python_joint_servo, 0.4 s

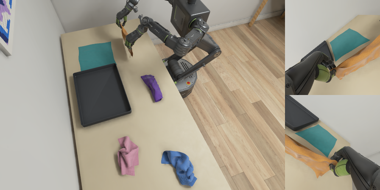R joints 109 40 -97 106 69 -73 71, 542 -125 923, 6 5 -100, 100 0 6, 0, tips 15 46 122, 21 58 125, 4 58 124, -12 54 122, -27 56 109. L joints 106 39 -92 105 67 -76 70, 541 114 925, 7 -4 -100, -100 3 -7, 1, tips 16 -43 122, 20 -59 125, 4 -59 124, -13 -56 122, -27 -58 109. Torso joints 259. Base. Camera 789 1081 1835, -17 -49 -85, -95 33 0
right.servo_j([1.909, 0.692, -1.696, 1.842, 1.199, -1.276, 1.247])
right.gripper.move(0.000)
right.move_thumb(0.015, 0.046, 0.122)
right.move_index(0.021, 0.058, 0.125)
right.move_middle(0.004, 0.058, 0.124)
right.move_ring(-0.012, 0.054, 0.122)
right.move_little(-0.027, 0.056, 0.109)
left.servo_j([1.846, 0.673, -1.608, 1.841, 1.165, -1.322, 1.218])
left.gripper.move(0.001)
left.move_thumb(0.016, -0.043, 0.122)
left.move_index(0.020, -0.059, 0.125)
left.move_middle(0.004, -0.059, 0.124)
left.move_ring(-0.013, -0.056, 0.122)
left.move_little(-0.027, -0.058, 0.109)
torso.move(0.259)
base.move(0.000, 0.000, 0.000)

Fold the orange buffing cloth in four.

right.servo_j([1.911, 0.645, -1.714, 1.712, 1.225, -1.230, 1.173])
right.move_thumb(0.017, 0.056, 0.117)
right.move_index(0.021, 0.047, 0.121)
right.move_middle(0.004, 0.055, 0.123)
left.servo_j([1.842, 0.630, -1.611, 1.715, 1.181, -1.284, 1.141])
left.gripper.move(0.000)
left.move_thumb(0.017, -0.055, 0.117)
left.move_index(0.020, -0.050, 0.122)
left.move_middle(0.004, -0.057, 0.123)
left.move_ring(-0.013, -0.057, 0.122)
